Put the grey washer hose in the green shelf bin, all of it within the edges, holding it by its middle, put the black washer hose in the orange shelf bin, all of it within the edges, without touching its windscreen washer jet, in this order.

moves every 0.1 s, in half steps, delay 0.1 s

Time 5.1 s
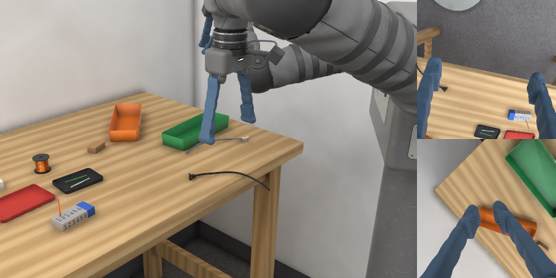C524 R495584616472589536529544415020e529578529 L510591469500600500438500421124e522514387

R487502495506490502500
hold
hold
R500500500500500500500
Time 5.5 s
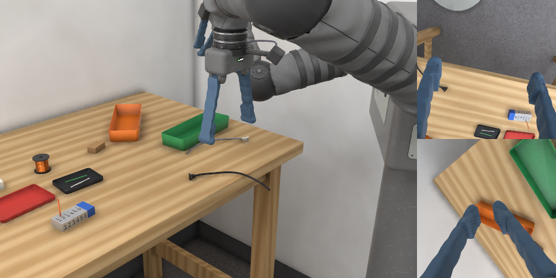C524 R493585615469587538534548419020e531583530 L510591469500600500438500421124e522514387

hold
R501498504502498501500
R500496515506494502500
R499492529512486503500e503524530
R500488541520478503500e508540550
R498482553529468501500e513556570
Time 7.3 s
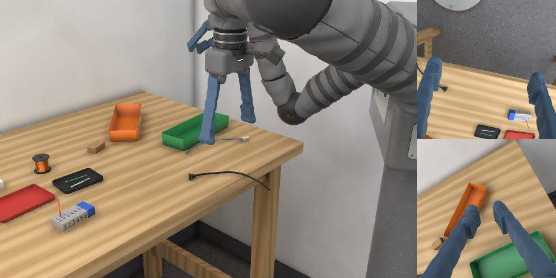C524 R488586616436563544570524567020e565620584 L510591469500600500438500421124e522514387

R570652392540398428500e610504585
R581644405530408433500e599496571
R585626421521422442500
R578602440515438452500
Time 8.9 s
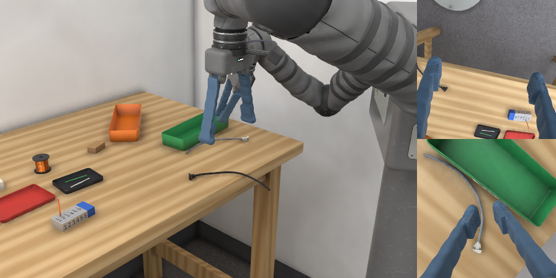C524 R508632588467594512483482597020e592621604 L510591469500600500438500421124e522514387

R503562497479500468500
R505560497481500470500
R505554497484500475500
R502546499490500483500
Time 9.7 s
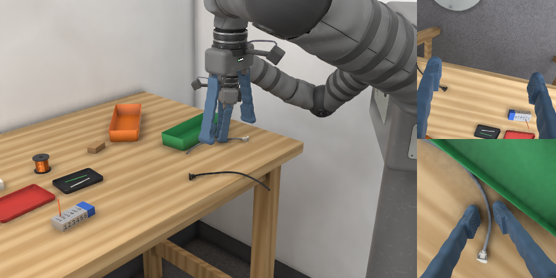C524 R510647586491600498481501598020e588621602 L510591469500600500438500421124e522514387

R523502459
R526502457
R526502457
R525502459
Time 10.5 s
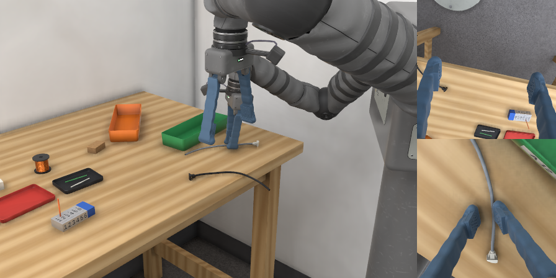C524 R516646575490600498481500598020e591623602 L510591469500600500438500421124e522514387

R493430502508492519506
R481434508510480519500
R468448510509470513500
R455468515507462504500
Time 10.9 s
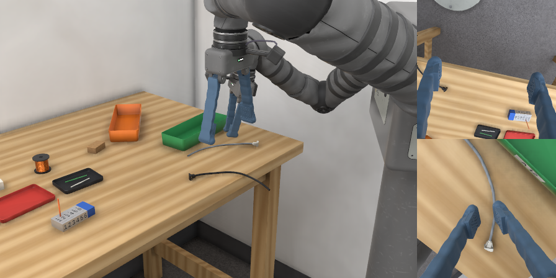C524 R515636575481598501475494597020e589619606 L510591469500600500438500421124e522514387

R450482518507460498500
R448490517505464495500
R452494516503470495500
R466496512503480497500
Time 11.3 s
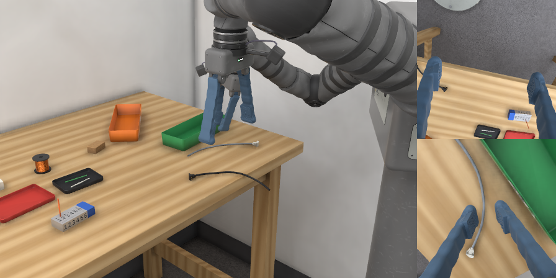C524 R507633578482598501455491589026e583614607 L510591469500600500438500421124e522514387

hold
hold
R500500500499498502500
hold
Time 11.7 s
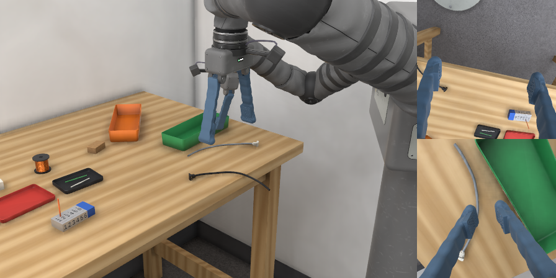C524 R504632579483599501449491585026e580612607 L510591469500600500438500421124e522514387

hold
hold
R503516490500510494500
R506532483499518489500
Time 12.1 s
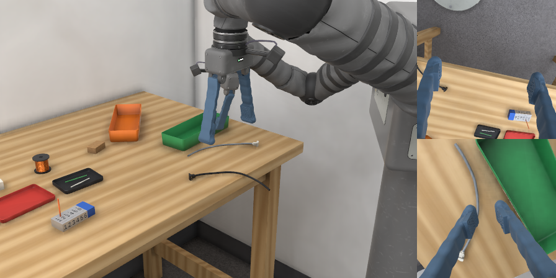C524 R504632579483598500449491585026e580612607 L510591469500600500438500421124e522514387

R508548484498526483500
R509556488499528481500
R506558493497522479500
R503556497497514479500
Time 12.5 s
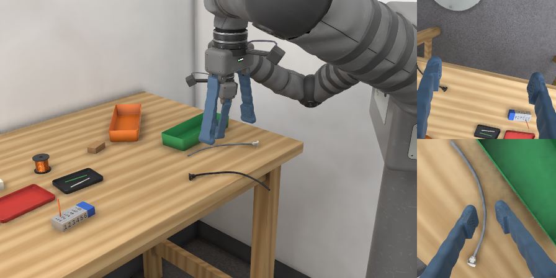C524 R505641576494600501461497592026e578614604 L510591469500600500438500421124e522514387

R500546500496506484500
R500534500498502491490
R502522501
R502512501
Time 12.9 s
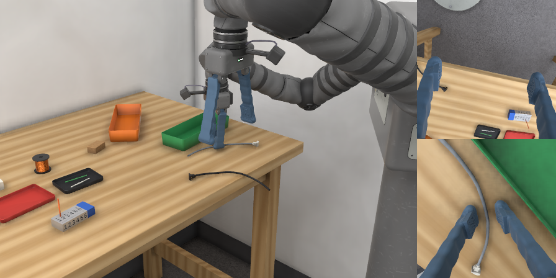C524 R505647576501600499464501593026e577615602 L510591469500600500438500421124e522514387

R500508500
hold
hold
R501506496500500500492
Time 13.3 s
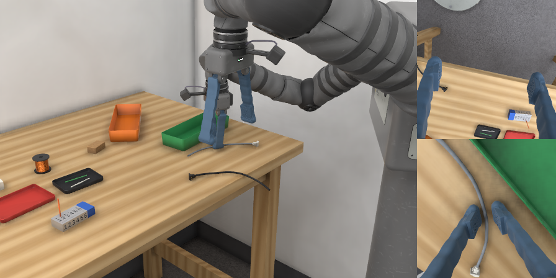C524 R505648576500600500464500593016e577616602 L510591469500600500438500421124e522514387

R501506496500500500492
R501504496500500500495
hold
hold
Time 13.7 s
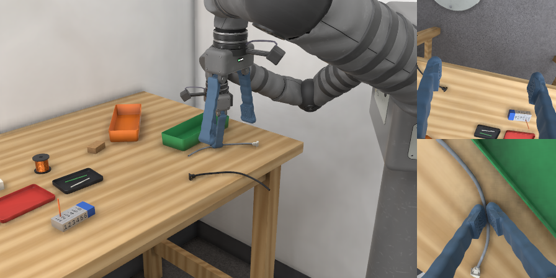C524 R505648576500600500464500593002e577616602 L510591469500600500438500421124e522514387

hold
R500478500500500506500
R500452500503498513500
R497418503508496525500
R497398503510492532500
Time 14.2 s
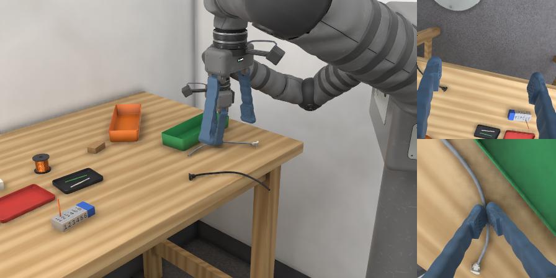C524 R505642576494600502463496593002e578614604 L510591469500600500438500421124e522514387

R497392503512486532500
R497394503515478531500
R497402505518472527500
R494408509518468525500
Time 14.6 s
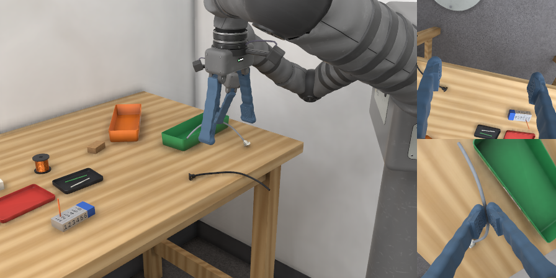C524 R505626577477597507457483589002e579610608 L510591469500600500438500421124e522514387

R492416516520466520500
R485424527521466516500
R478438544521464507500
R473454557518466501500
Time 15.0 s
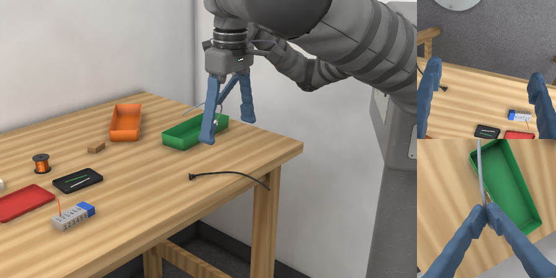C524 R503613580465593513444468577002e578603613 L510591469500600500438500421124e522514387

R470476569515466491500
R467496570510470486500
R471508565506474483500
R476514552504482486500
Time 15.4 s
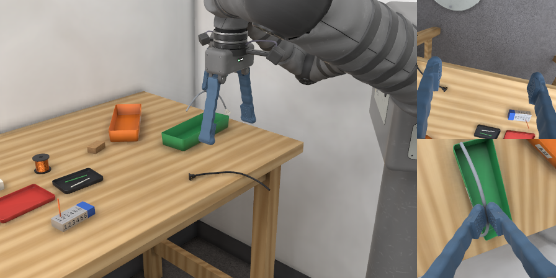C524 R497609592468594513428467561002e577598615 L510591469500600500438500421124e522514387

R485510533503488490500
hold
hold
hold
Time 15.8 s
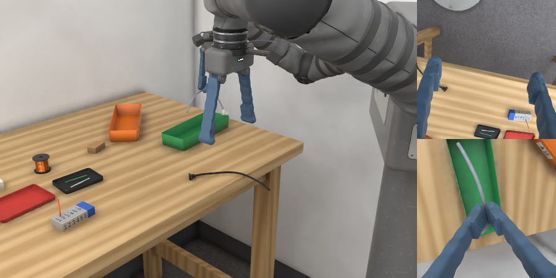C524 R496610596471595512423469557002e576598615 L510591469500600500438500421124e522514387

hold
hold
hold
hold
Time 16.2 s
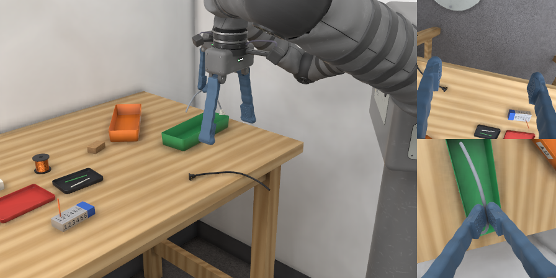C524 R496610596471595512423469556002e576598615 L510591469500600500438500421124e522514387

hold
hold
hold
hold
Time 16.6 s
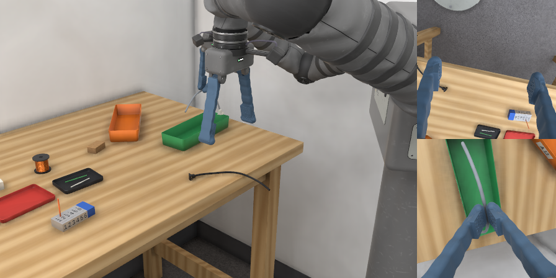C524 R496610596471595512423469557002e576598615 L510591469500600500438500421124e522514387

hold
hold
hold
hold
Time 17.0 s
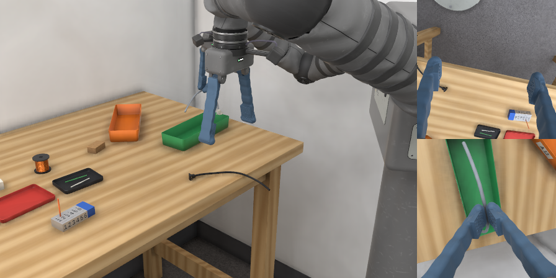C524 R496610596471595512423469557002e576598615 L510591469500600500438500421124e522514387

hold
hold
R500504500
R500526500
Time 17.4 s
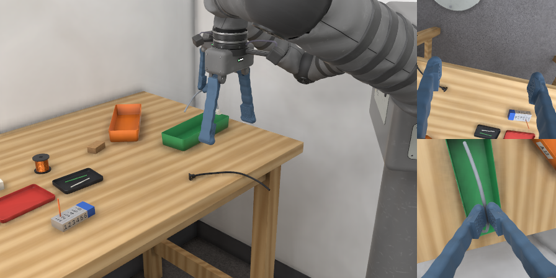C524 R496610596471595512423469557002e576598615 L510591469500600500438500421124e522514387

R500552500499500498500
R497576497
R495590495e514576454
R490596489e514586440
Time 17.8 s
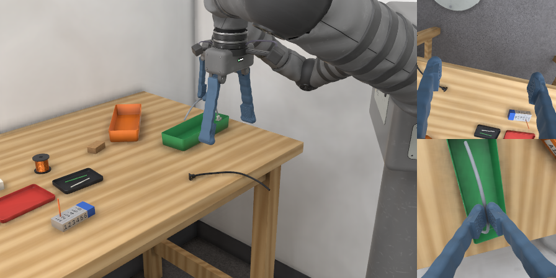C524 R495619596472595511423471557002e578603613 L510591469500600500438500421124e522514387

R488594489e512582437
R481582495e505564441
R474568504e498552444
R468556510e490544444
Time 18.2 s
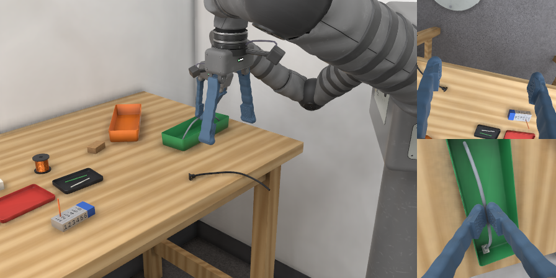C524 R493634594472595511423471557002e580616603 L510591469500600500438500421124e522514387

R467550514e487536447
R471542517e487530453
R475534516e488524460
R482526512e491520464
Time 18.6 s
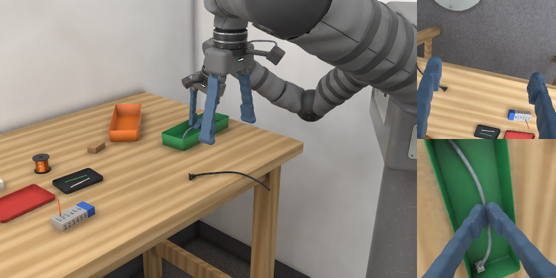C524 R487642597472595511423471557002e577623593 L510591469500600500438500421124e522514387

R490522508502500501512e494518469
hold
hold
hold
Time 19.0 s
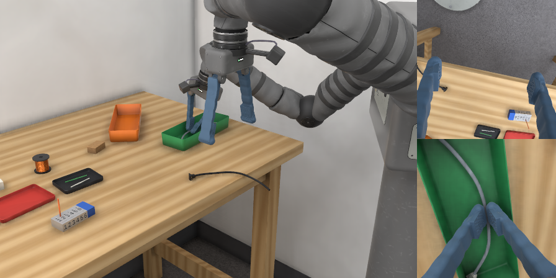C524 R486645598472595511423471557002e576625590 L510591469500600500438500421124e522514387

hold
R500500500
hold
hold
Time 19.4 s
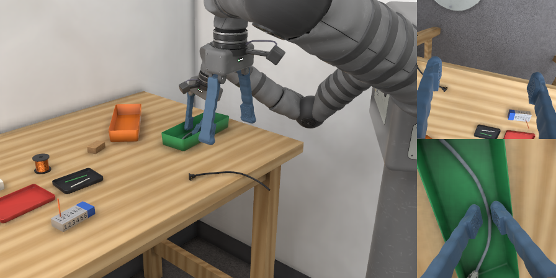C524 R486645598472595512423470556014e576625589 L510591469500600500438500421124e522514387

hold
R504472499
R509442496498502499504
R515406489496510499500
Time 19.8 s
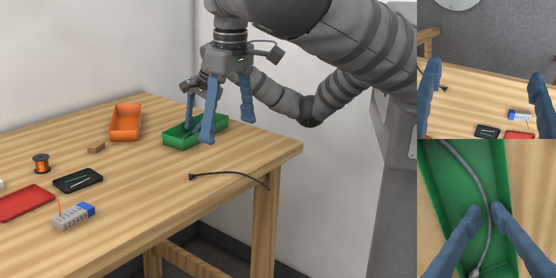C524 R486643598472595512423470556014e576625590 L510591469500600500438500421124e522514387

R522392479492518498513
R531398454486530496500
R539420430483538495518
R544456410483544495500
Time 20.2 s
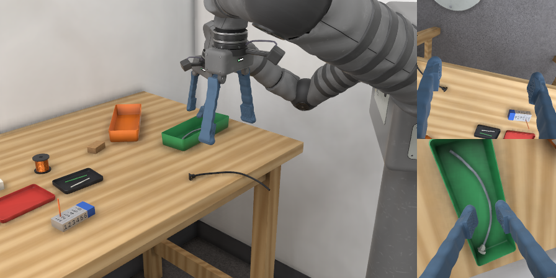C524 R490627594474596511430473566032e573615600 L510591469500600500438500421124e522514387

R545484400483548495508
R545504398484548500500
R543510400482548504500
R540512401481548508500
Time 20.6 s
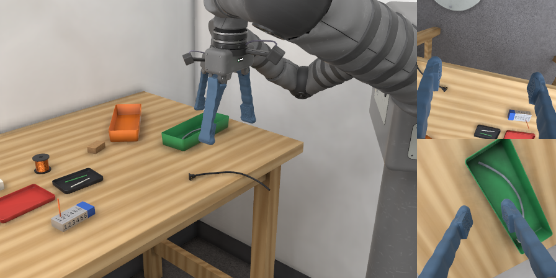C524 R498623576477597509453481586043e572607606 L510591469500600500438500421124e522514387

R540514401481546508500
R538514400481546508500
R540514401480546507500
R541514397478546507500
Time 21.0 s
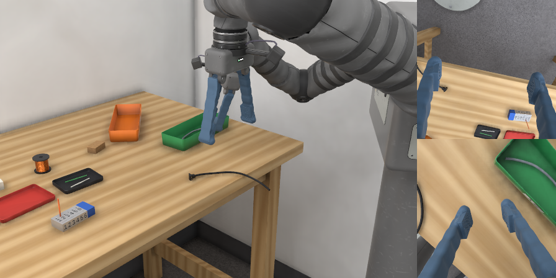C524 R503625562474596506475487596043e572609604 L510591469500600500438500421124e522514387

R542514395476546504500
R542514395477542502500
R541514399477540500500
R536512410482532499500
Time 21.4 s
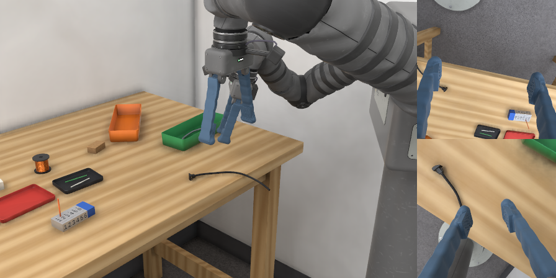C524 R510628545472596501500499600043e570612599 L510591469500600500438500421124e522514387

R529510427484526498500
R518506453
R510502476
hold
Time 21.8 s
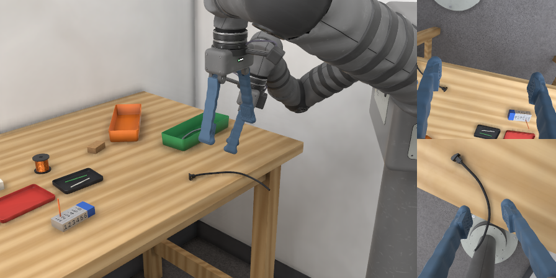C524 R515629533472596497514507599043e567614595 L510591469500600500438500421124e522514387

hold
hold
hold
R494522500500498492483
R490542499503498482500
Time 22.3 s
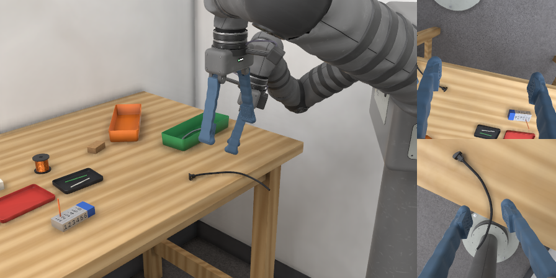C524 R515629533473596497514507599043e567614594 L510591469500600500438500421124e522514387

R490564499503496474500
R496574499504494470500
R500572500503494474500
R502562501503496480500
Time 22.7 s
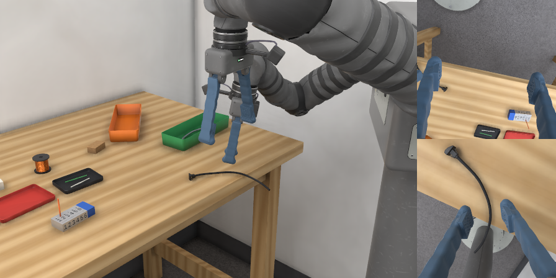C524 R514638533485599498513504599032e566616592 L510591469500600500438500421124e522514387

R502546501502498486500
R502534501503498490490
R500522500
R500512500501500498500
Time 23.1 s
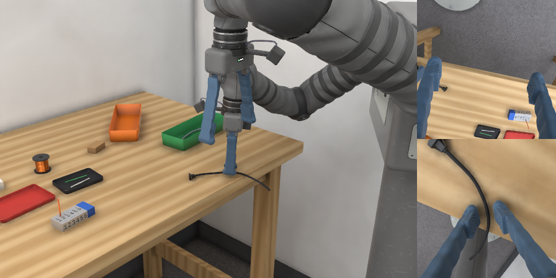C524 R514646533495600499511502599017e567619589 L510591469500600500438500421124e522514387

R500506500
hold
R500504500500500500484
hold
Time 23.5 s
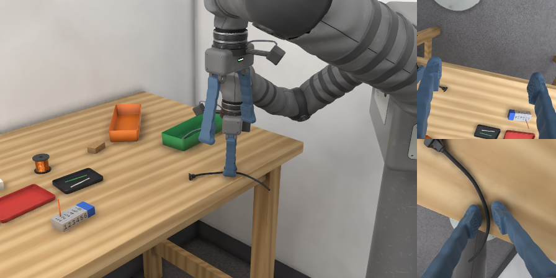C524 R514648533496600499511501599012e567619589 L510591469500600500438500421124e522514387

hold
hold
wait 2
R498476501499500510500
R495448503497502520500
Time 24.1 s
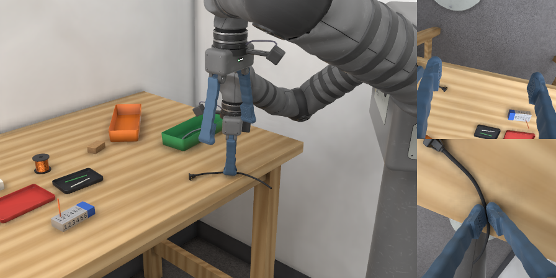C524 R514648533496600499511501599002e567619589 L510591469500600500438500421124e522514387

R492412506496504530500
R492392508497506536500
R489382510496512540500
R489380510494520540500
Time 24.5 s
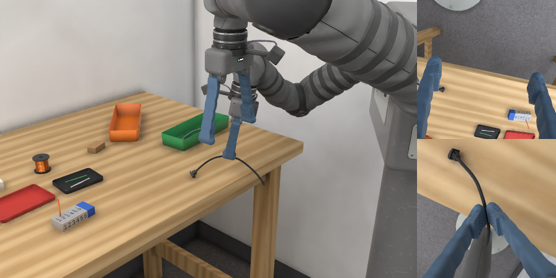C524 R512631534476597498514506599002e566615593 L510591469500600500438500421124e522514387

R486380515492526539500
R480384520490530537500
R466394535490532530500
R452408549490534524500
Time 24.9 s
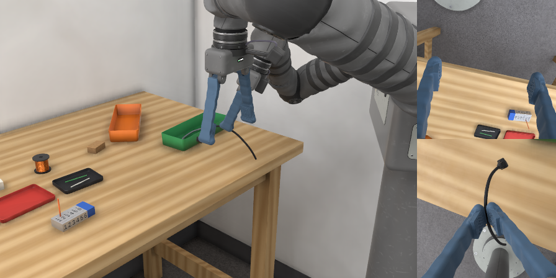C524 R510614536458591498525513596002e563608598 L510591469500600500438500421124e522514387

R435432568491538512500
R421454581493540502500
R413478589492542492500
R409494594491542485500
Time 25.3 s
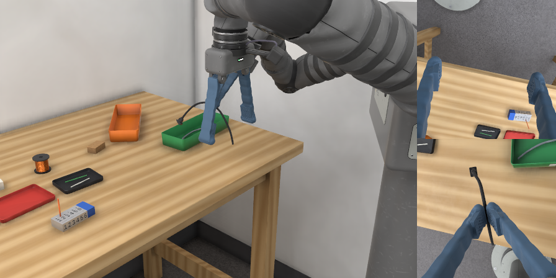C524 R498603549453588504546520586002e560599602 L510591469500600500438500421124e522514387

R411504595491542479500
R414508593490542477500
R415510589489542479500
R417510590490542483500
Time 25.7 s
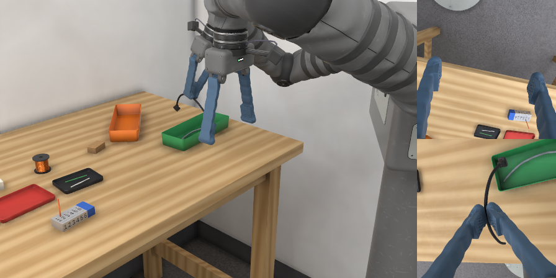C524 R485604563465593508566518573002e557596601 L510591469500600500438500421124e522514387

R414510591491542496500
R409510594492542506500e477514463
R406512597494542515500e478528451
R404512599493542519500e474528442
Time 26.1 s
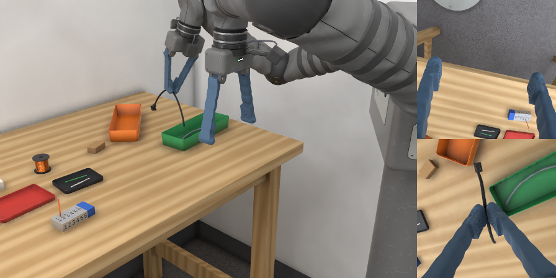C524 R469605580470595510583521552002e551594595 L510591469500600500438500421124e522514387

R404512599493540521500e469524436
R404512599493540521500e462516424
R408514598495538519500e455502420
R411514595495536517500
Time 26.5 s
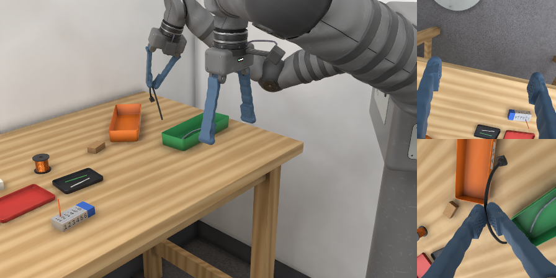C524 R455606594464593511589531533002e547596587 L510591469500600500438500421124e522514387

R418512586496530515500
R427512574496524514500e460462448
R439508559499518512500e467462460
R453506546499514510500
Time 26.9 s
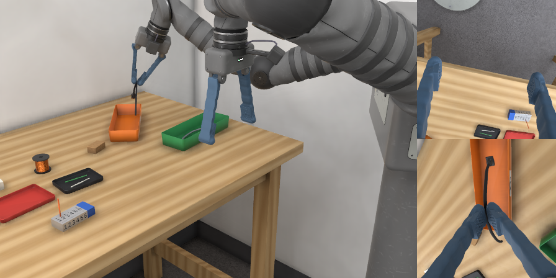C524 R442608608459590513591539517002e539591577 L510591469500600500438500421124e522514387

R470504529
hold
R495500505501502502500
hold
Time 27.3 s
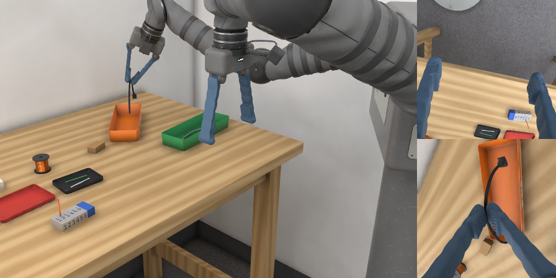C524 R437609613457589516590542513002e536586574 L510591469500600500438500421124e522514387

hold
hold
hold
hold
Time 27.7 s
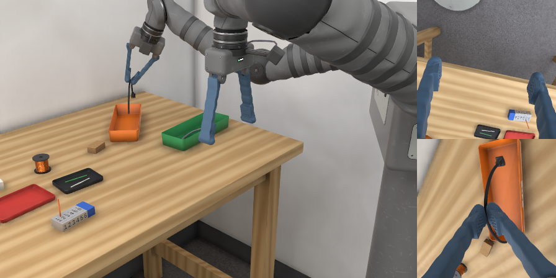C524 R437609613457589516590542512002e536586574 L510591469500600500438500421124e522514387

hold
hold
R500526500
R500552500
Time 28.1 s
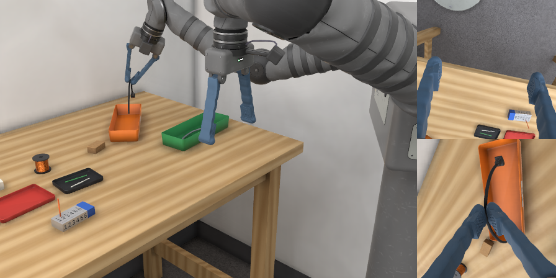C524 R437609613457589516590542512002e536586574 L510591469500600500438500421124e522514387

R500584500
R499598502
R497604503
R495602503
